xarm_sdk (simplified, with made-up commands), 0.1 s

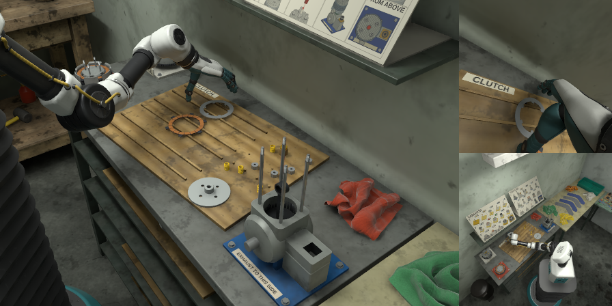R 517 -506 64, 3 -4 -100, 60 -80 5, 96, tips 15 -19 119, 21 113 120, 4 113 122, -13 114 117, -28 111 98. Base. Camera -629 -804 759, 77 16 -61, 20 -98 0
arm.set_servo_cartesian([516.9, -505.9, 64.0, 177.3, 0.0, 37.0])
arm.set_gripper_position(850)
arm.move_thumb(15.1, -18.8, 119.0)
arm.move_index(21.0, 112.8, 120.3)
arm.move_middle(3.9, 113.3, 121.7)
arm.move_ring(-12.7, 114.2, 117.5)
arm.move_little(-28.0, 110.9, 97.7)
base.move(0.0, 0.0, 0.0)

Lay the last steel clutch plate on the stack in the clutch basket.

arm.set_servo_cartesian([514.5, -524.4, 60.2, 176.8, -0.3, 32.1])
arm.set_gripper_position(847)
arm.move_thumb(15.2, -19.0, 119.0)
arm.move_index(21.0, 112.8, 120.9)
arm.move_middle(3.9, 113.5, 121.6)
arm.move_ring(-12.8, 114.2, 117.5)
arm.move_little(-27.9, 110.9, 97.9)
